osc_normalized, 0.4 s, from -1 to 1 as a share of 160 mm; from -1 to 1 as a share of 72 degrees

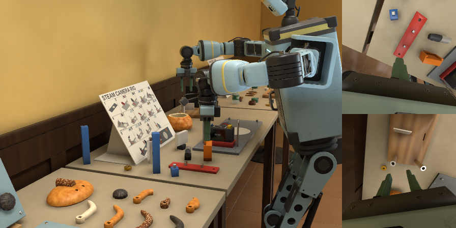R 519 -480 1015, 0 1 -100, -96 -29 -1, 40. L 360 362 981, 0 -1 -100, 2 -100 1, 0. Base. Camera 294 1717 1376, 14 -97 -22, -99 -14 -2

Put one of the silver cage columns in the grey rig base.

[0.120, -0.089, -0.032, 0.003, 0.000, -0.273, 0.27, 0.000, 0.000, 0.000, 0.000, 0.000, 0.000, 1.00, 0.000, 0.000, 0.000]
